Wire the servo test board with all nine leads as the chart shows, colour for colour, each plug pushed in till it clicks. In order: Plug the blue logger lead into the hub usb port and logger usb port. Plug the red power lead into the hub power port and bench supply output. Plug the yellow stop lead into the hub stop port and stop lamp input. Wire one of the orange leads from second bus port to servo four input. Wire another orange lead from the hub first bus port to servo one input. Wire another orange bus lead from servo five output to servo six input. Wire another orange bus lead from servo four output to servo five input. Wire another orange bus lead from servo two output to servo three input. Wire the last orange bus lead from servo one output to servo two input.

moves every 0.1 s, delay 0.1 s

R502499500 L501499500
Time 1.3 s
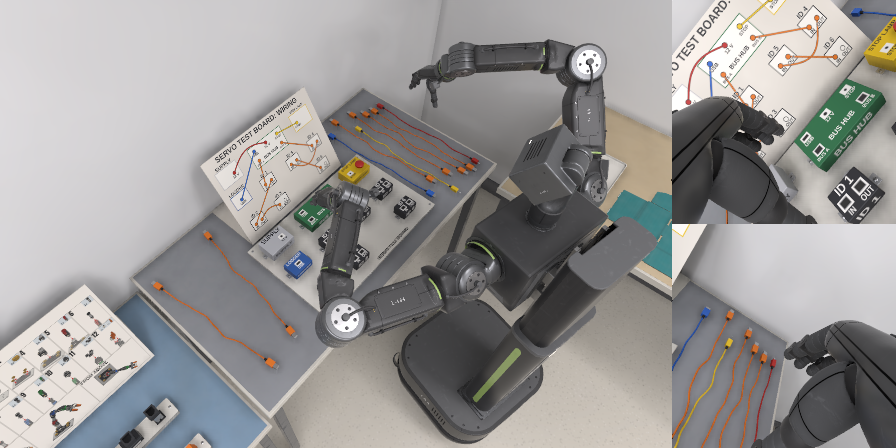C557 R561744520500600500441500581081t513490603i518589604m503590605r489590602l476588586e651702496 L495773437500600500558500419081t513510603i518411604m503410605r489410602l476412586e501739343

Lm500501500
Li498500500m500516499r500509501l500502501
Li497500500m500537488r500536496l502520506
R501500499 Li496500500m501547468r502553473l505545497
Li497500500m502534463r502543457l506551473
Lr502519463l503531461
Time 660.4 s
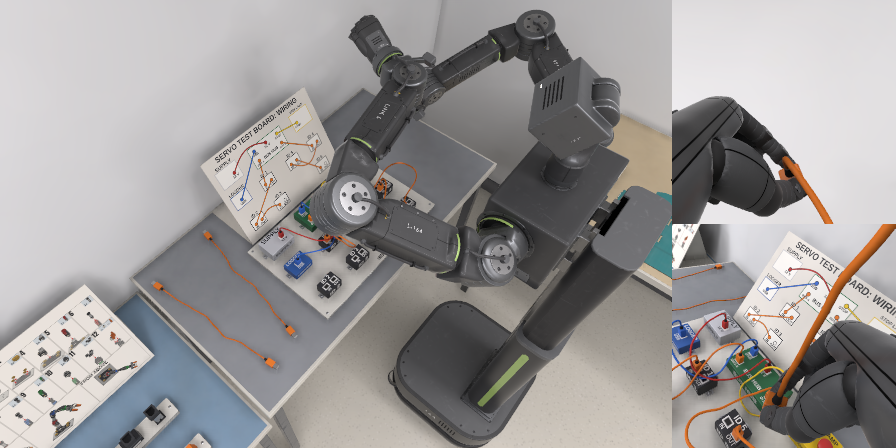C557 R528749473494592461403503523003t512527604i513547605m505537560r492534553l482533548e622692513 L513663479472552581543582463002t513471604i513451605m505462552r491464547l482465543e503668366

Rr500500498l501500498
Rm500500497r500500498l500500498
hold
Rt502514496i503486495m500500498r500500498l500500498
Rm500500498r500500498
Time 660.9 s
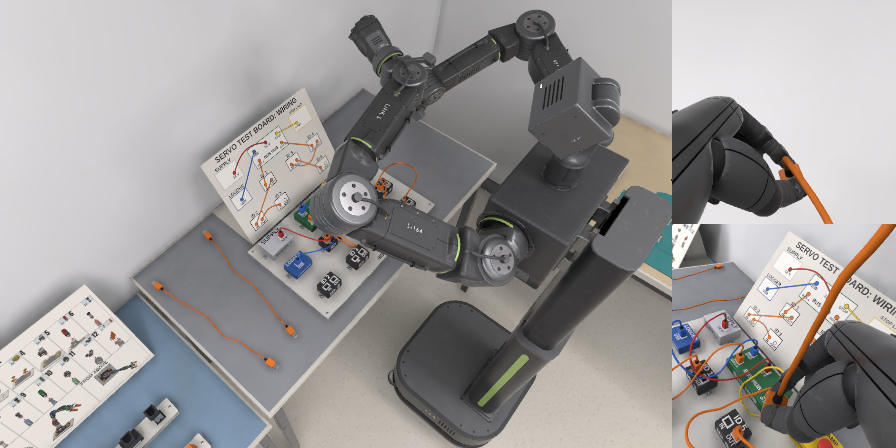C557 R528749473494592461403503523003t512527604i513548606m505537555r492533550l482533545e622692513 L513663479472552581543582463002t513471604i513451605m505462552r491464547l482465543e503668366

R502500500 L501503497500500499500
R503502502500502500500 L500509495498500498500
R505505507500504500500 L498521491496500495500
R507508512500507501500 L497536487493500492500e494511489
R509511516499510501500 L495548482492499489500e492515485
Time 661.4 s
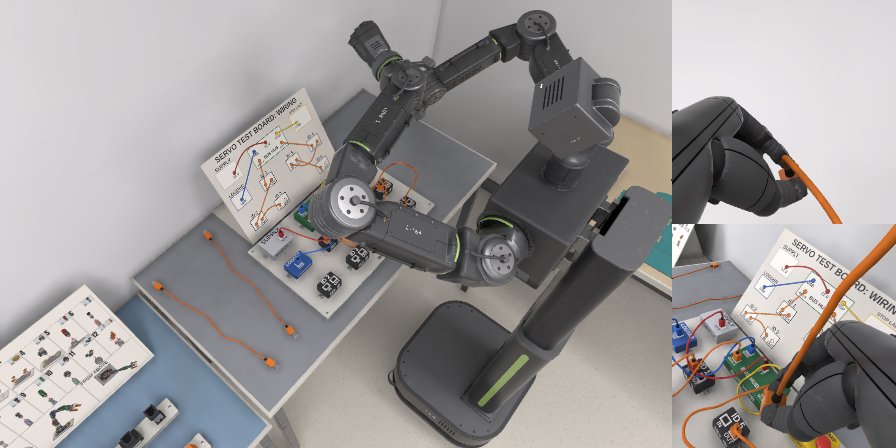C557 R529750474493592462403503525002t512528604i516548606m505537554r492533549l482533544e623692513 L513667477473554580546580461002t513471604i513451605m505462552r491464547l482465543e502669365

R511512519499511502500 L494555479490499488500e491518483
R512513520499512502500t504514496i500485494m500501499r500501499l500501499 L494559478489499487500e490520482
R512514521500512502500 L494561478488500487500e490522481
R512514521500513501500 L494562478488500486500e492521482
R513514522500513501500 L494562477488500486500
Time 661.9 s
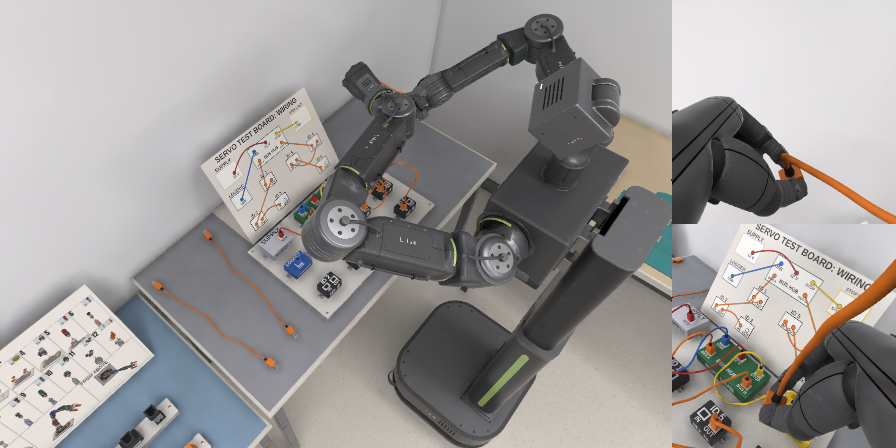C557 R533755482485591462408501540003t514527605i513548606m505538553r492534548l482534543e629696515 L511690469483569571558565451002t513471604i513451605m505462552r491464547l482465543e499676359

R512514522500513501500i502486495r499501499l500501500 L494562477489499486500
R512514521500512502500 L494562477489499487500
R511517519500511502500 L495563479489499487500e495523487
R509520515500510502500t500514495r500501500 L497563481488500487500e496520489
R506524510500508501500 L501563486488500486500e496519496
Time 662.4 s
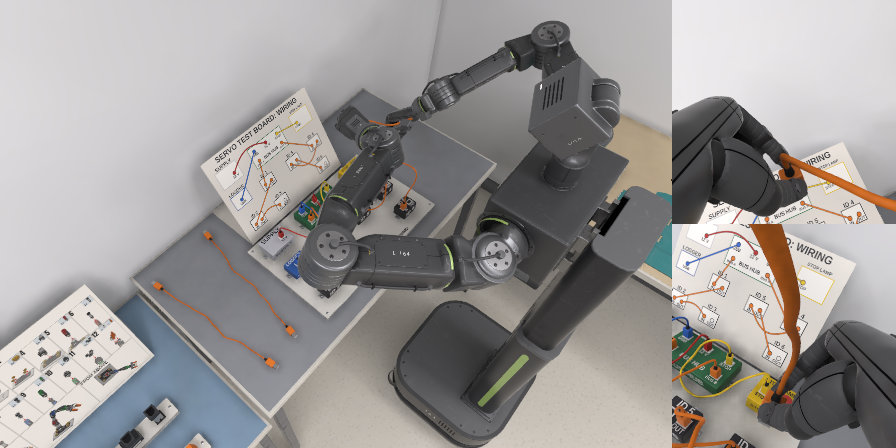C557 R537761491476591465417499555003t515528605i513548606m505538553r491535547l482535543e636701516 L508716460497580559569545443002t513471604i513451605m505462552r491464547l482465543e496686352

R503529505500506500500 L505563491488500486500e495520504
R501533500500504500500 L510564495488500486500e495520513
R500535498500503500500 L513565499489500487500e495520519
R500536497500503501500 L514565500489499487500
R500536497500503501500 L515565501489499487500
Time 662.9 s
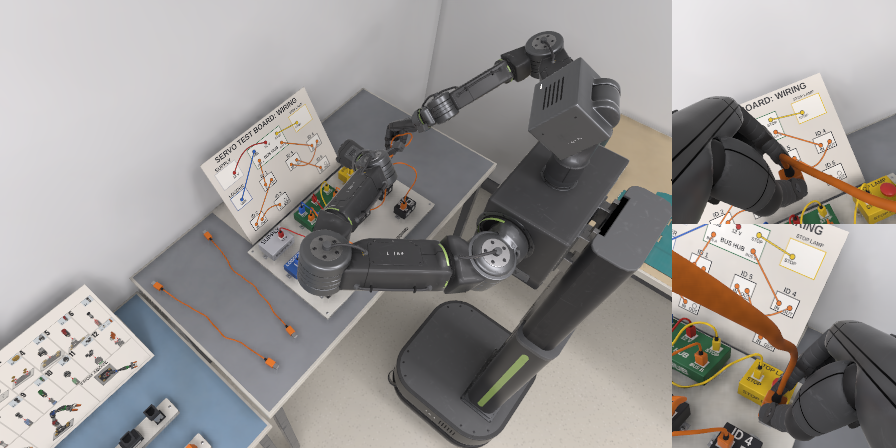C557 R538774493474591467421499561003t514528605i513548606m505538553r491536547l482535543e636709516 L511742457513588546575521438002t513471604i513451605m505462552r491464547l482465543e494694353

R499536496e490523497 L514565501490499488500
R499536497500502500500e489523496 L513565503492500490500
R499535496500502500500e491522496 L510564504494500493500
R499534497500503501500e492524495 L508563505495500495500
R500530497 L507555504497500496500
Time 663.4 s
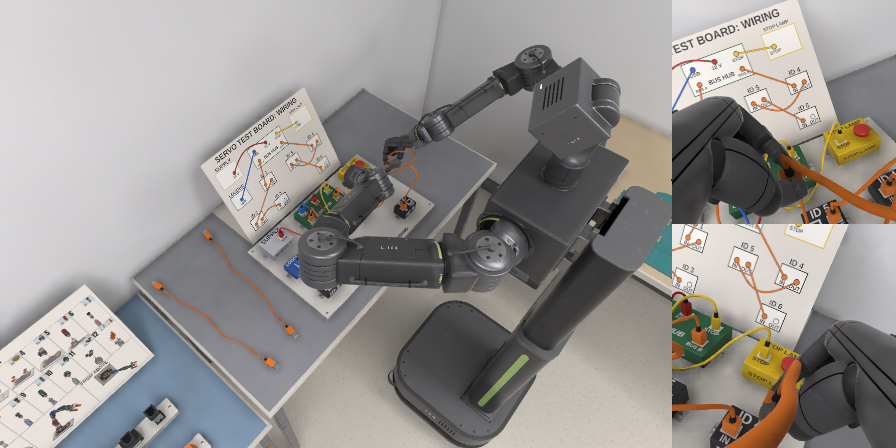C557 R537788492472590467423499563003t514528605i513548606m505538553r491536547l482535543e633718515 L517769458526590535577502437002t513471604i513451605m505462552r491464547l482465543e493705362

R500523497 L505543503
R500515498500501500500 L504528502499500499500e502515510
hold
hold
L501501499
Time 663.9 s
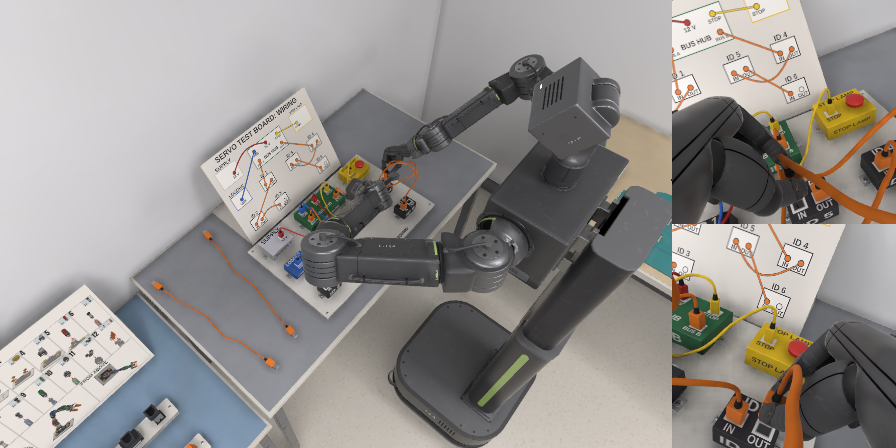C557 R537796491471590468424499565003t514528605i513548606m505538553r491536547l482535543e631724514 L518783459528590532577498437002t513471604i513451605m505462552r491464547l482465543e493714367

Rt500513496i503485494
hold
hold
hold
hold
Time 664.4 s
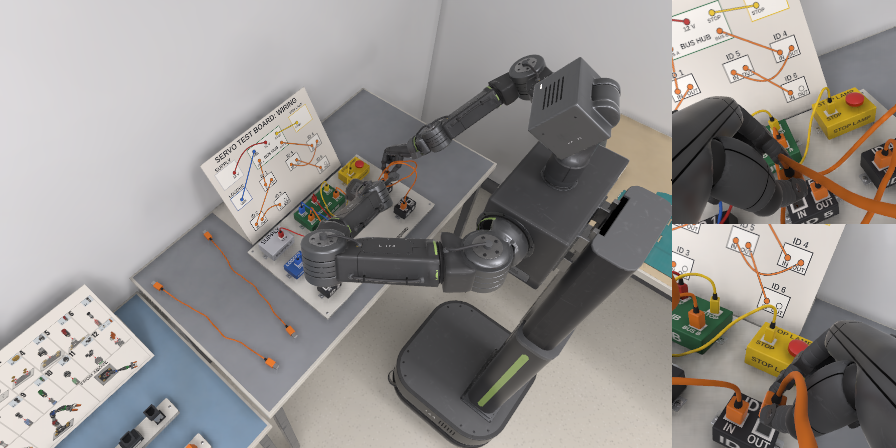C557 R537796491471590468424499565003t512527605i515547606m505538553r491536547l482535543e631725513 L518784459528590532577498437002t513471604i513451605m505462552r491464547l482465543e494715368

R501501499501500500500t502515495
R501504499502500500500
R501508499503501500500t503516494i502485493
R501512499504501501500i501485493
R501512499
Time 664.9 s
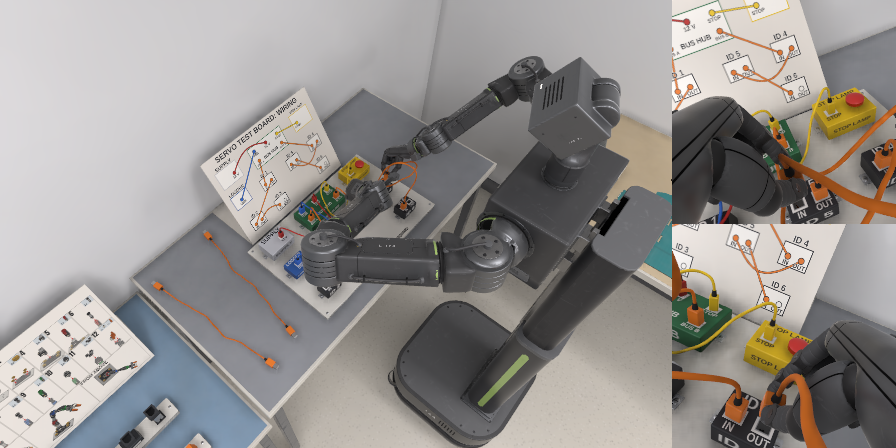C557 R537798491471591470424497565002t512528604i518547606m505538553r491536547l482535543e631726513 L518784459528590532577498437002t513471604i513451605m505462552r491464547l482465543e494715367

R501511500503500501500t503515495i500484493
R500509500502500500500
R500507500
R501506499
R501505499
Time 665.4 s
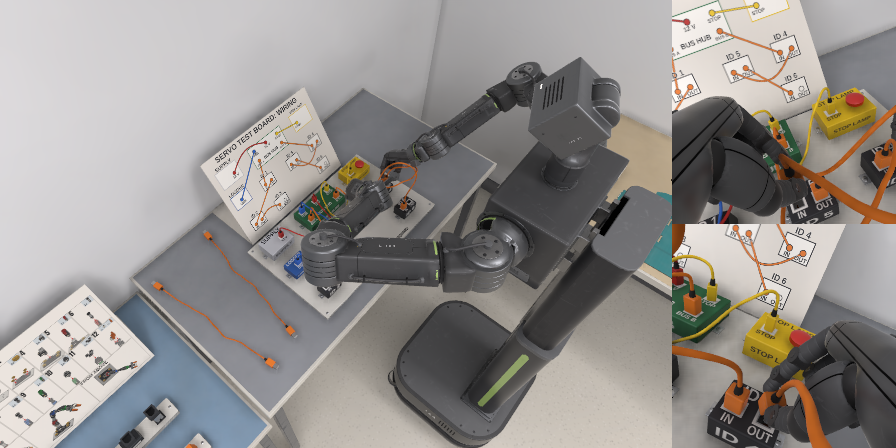C557 R536802492470592473424495565001t510529604i521546605m505538553r491536547l482535543e630729512 L518784459528590532577498437002t513471604i513451605m505462552r491464547l482465543e494715367

R501505499
R501505499
R500505499
hold
hold
